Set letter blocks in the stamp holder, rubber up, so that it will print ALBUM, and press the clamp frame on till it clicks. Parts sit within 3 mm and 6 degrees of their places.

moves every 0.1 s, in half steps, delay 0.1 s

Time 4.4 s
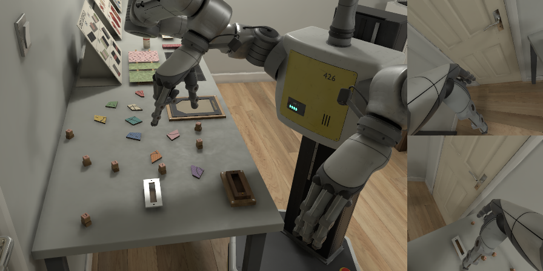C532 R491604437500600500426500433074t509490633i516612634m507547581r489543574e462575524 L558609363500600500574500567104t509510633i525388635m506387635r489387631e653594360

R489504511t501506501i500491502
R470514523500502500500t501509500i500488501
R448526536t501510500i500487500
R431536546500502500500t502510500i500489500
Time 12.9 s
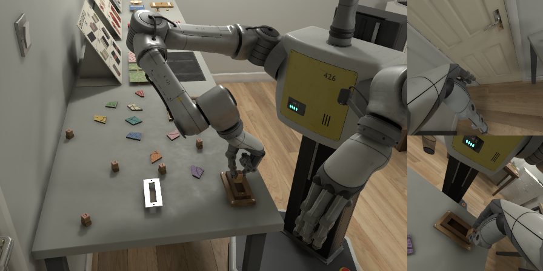C532 R533653446486599497597514520003t516538634i517565636m507549568r489547560e466580504 L558609363500600500574500567104t509510633i525388635m506387635r489387631e653594360

R511500500
hold
hold
R501498503498502499500
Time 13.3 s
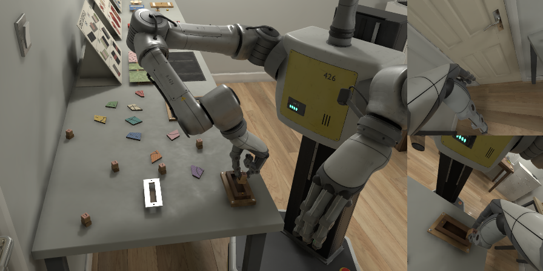C532 R535653445486599498598514515003t516538634i517565636m507549568r489547560e467579503 L558609363500600500574500567104t509510633i525388635m506387635r489387631e653594360

hold
hold
R499500502
hold
hold
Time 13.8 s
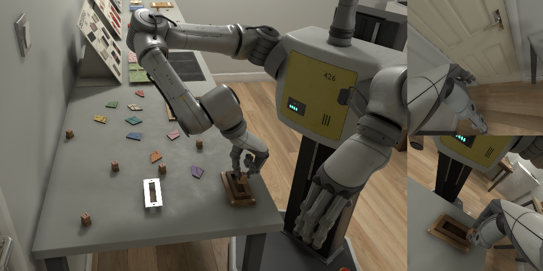C532 R535653445486599497598514514003t516538634i517565636m507549568r489547560e467579504 L558609363500600500574500567104t509510633i525388635m506387635r489387631e653594360

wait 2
R502500507500498496500
R500502511498498493500
R499510508
R500516504
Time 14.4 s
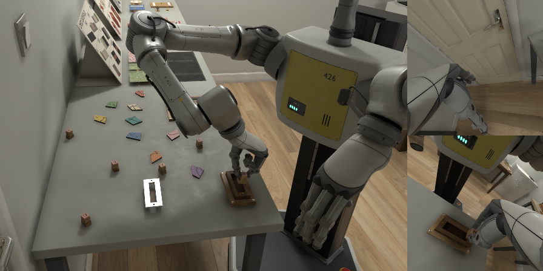C532 R535654446489599497598511514003t516538634i517565636m507549568r489547560e466581505 L558609363500600500574500567104t509510633i525388635m506387635r489387631e653594360

R501518503
R501518503
R499516504
R499514504
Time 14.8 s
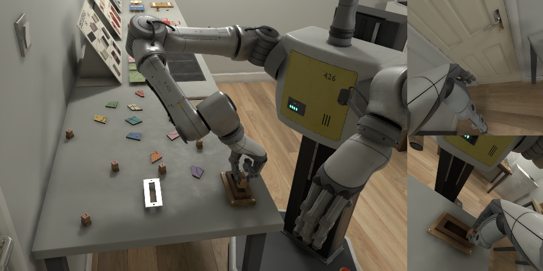C532 R535658446489599497598511514003t516538634i517565636m507549568r489547560e465583505 L558609363500600500574500567104t509510633i525388635m506387635r489387631e653594360

R501510503
R501508503
R503506503
R503504503
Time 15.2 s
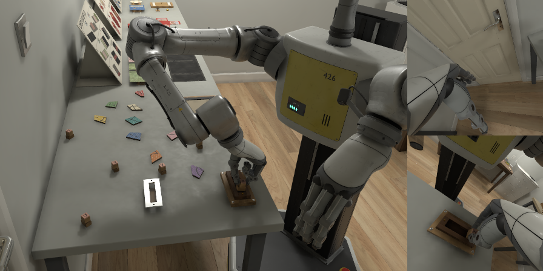C532 R535661446489599497598511514003t516538634i517565636m507549568r489547560e465585504 L558609363500600500574500567104t509510633i525388635m506387635r489387631e653594360

R503502503
R501502503501500498500
R493504502503500486500
R489506500505500476500
